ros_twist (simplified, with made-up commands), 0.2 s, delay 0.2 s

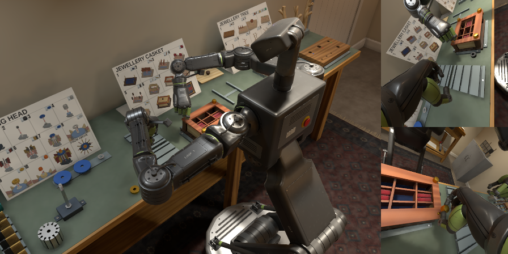R 423 95 102, -1 2 -100, -86 51 2, 8, tips 18 31 106, 18 62 108, 7 45 63, -11 43 56, -22 42 51. L 353 323 159, 0 -1 -100, -64 77 -1, 16, tips 17 -25 107, 18 -69 107, 6 -43 74, -10 -41 66, -21 -39 60. Base. Camera -510 877 1125, 56 -49 -67, -66 -75 -1

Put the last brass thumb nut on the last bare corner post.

right_twist: {linear: {x: 0.015, y: -0.005, z: -0.003}, angular: {x: 0.08, y: -0.04, z: 0.00}}
right_gripper: {position: 0.000}
right_thumb: {thumb_x: 0.000, thumb_y: 0.000, thumb_z: 0.000}
right_index: {index_x: 0.000, index_y: 0.000, index_z: 0.000}
right_middle: {middle_x: 0.000, middle_y: 0.000, middle_z: 0.000}
right_ring: {ring_x: 0.000, ring_y: 0.000, ring_z: 0.000}
right_little: {little_x: 0.000, little_y: 0.000, little_z: 0.000}
left_twist: {linear: {x: 0.000, y: 0.000, z: 0.000}, angular: {x: 0.00, y: 0.00, z: 0.00}}
left_gripper: {position: 0.016}
left_thumb: {thumb_x: 0.000, thumb_y: 0.000, thumb_z: 0.000}
left_index: {index_x: 0.000, index_y: 0.000, index_z: 0.000}
left_middle: {middle_x: 0.000, middle_y: 0.000, middle_z: 0.000}
left_ring: {ring_x: 0.000, ring_y: 0.000, ring_z: 0.000}
left_little: {little_x: 0.000, little_y: 0.000, little_z: 0.000}
cmd_vel: {linear: {x: 0.000, y: 0.000}, angular: {z: 0.00}}
